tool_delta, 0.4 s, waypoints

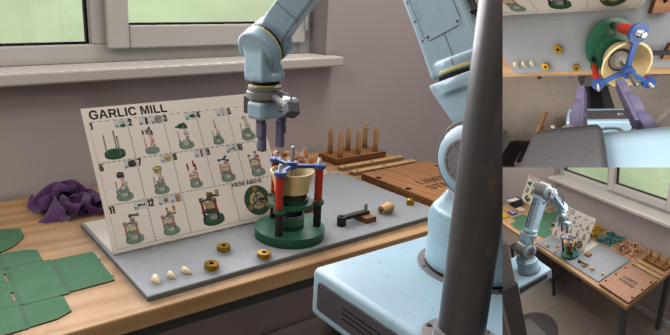R 28 271 1061, 0 100 0, 73 0 68, 40. Base. Camera 1252, 0 29 96, 100 -1 0

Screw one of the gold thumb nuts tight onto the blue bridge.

R505424565500501444500 B500500500
